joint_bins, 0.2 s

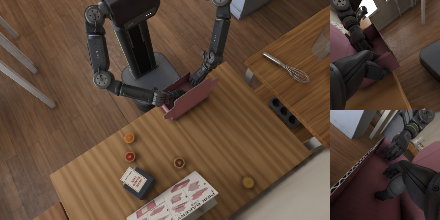R joints 55 29 -75 76 99 -49 -59, 520 -27 800, 2 15 -99, 5 99 15, 52, tips 13 7 105, 18 72 105, 3 72 105, -11 73 102, -23 75 92. L joints 92 34 -131 85 -37 35 111, 483 122 810, -14 4 -99, -9 99 5, 14, tips 18 -44 100, 23 -69 108, 0 -72 110, -17 -71 104, -25 -71 92. Torso joints 721. Base. Camera 1045 -317 2122, -35 13 -93, 53 84 -9

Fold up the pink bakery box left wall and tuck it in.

128 128 128 129 128 128 128 181 128 128 128 128 128 128 128 128 128 128 128 128 128 128 128 129 128 128 129 128 128 129 1 128 128 128 128 128 128 128 128 128 128 128 128 128 128 128 128 128 128 128
